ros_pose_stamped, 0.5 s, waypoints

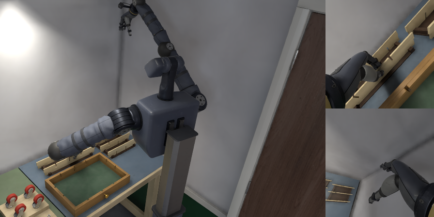R 629 -84 815, 0 0 -100, 100 0 0, 96, tips 15 -12 123, 21 106 124, 4 106 125, -13 107 122, -28 104 102. L 530 290 50, 16 -1 -99, -98 8 -16, 1, tips 16 -44 123, 22 -62 128, 4 -56 124, -9 -33 67, -20 -33 62. Base. Camera -925 786 1301, 68 -55 -49, -56 -82 12
right_pose: {position: {x: 0.6291, y: -0.0845, z: 0.8152}, orientation: {x: -0.707, y: -0.707, z: 0.000, w: 0.000}}
right_gripper: {position: 0.0960}
right_thumb: {thumb_x: 0.0149, thumb_y: -0.0121, thumb_z: 0.1230}
right_index: {index_x: 0.0211, index_y: 0.1057, index_z: 0.1242}
right_middle: {middle_x: 0.0040, middle_y: 0.1063, middle_z: 0.1253}
right_ring: {ring_x: -0.0125, ring_y: 0.1067, ring_z: 0.1216}
right_little: {little_x: -0.0281, little_y: 0.1044, little_z: 0.1022}
left_pose: {position: {x: 0.5297, y: 0.2896, z: 0.0500}, orientation: {x: -0.677, y: 0.731, z: -0.060, w: 0.056}}
left_gripper: {position: 0.0005}
left_thumb: {thumb_x: 0.0165, thumb_y: -0.0437, thumb_z: 0.1231}
left_index: {index_x: 0.0218, index_y: -0.0625, index_z: 0.1280}
left_middle: {middle_x: 0.0041, middle_y: -0.0561, middle_z: 0.1244}
left_ring: {ring_x: -0.0088, ring_y: -0.0327, ring_z: 0.0669}
left_little: {little_x: -0.0196, little_y: -0.0332, little_z: 0.0623}
base: {forward: 0.0000, left: 0.0000, turn_left: 0.000}

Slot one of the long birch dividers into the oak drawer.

right_pose: {position: {x: 0.6289, y: -0.0847, z: 0.8153}, orientation: {x: -0.707, y: -0.707, z: 0.000, w: 0.000}}
right_thumb: {thumb_x: 0.0149, thumb_y: -0.0120, thumb_z: 0.1231}
left_pose: {position: {x: 0.5299, y: 0.2897, z: 0.0647}, orientation: {x: -0.679, y: 0.730, z: -0.060, w: 0.056}}
left_gripper: {position: 0.0000}
left_thumb: {thumb_x: 0.0173, thumb_y: -0.0630, thumb_z: 0.1142}
left_index: {index_x: 0.0208, index_y: -0.0568, index_z: 0.1260}
left_middle: {middle_x: 0.0046, middle_y: -0.0450, middle_z: 0.1189}
left_ring: {ring_x: -0.0089, ring_y: -0.0327, ring_z: 0.0671}
left_little: {little_x: -0.0191, little_y: -0.0333, little_z: 0.0621}
base: {forward: -0.0002, left: 0.0000, turn_left: 0.000}
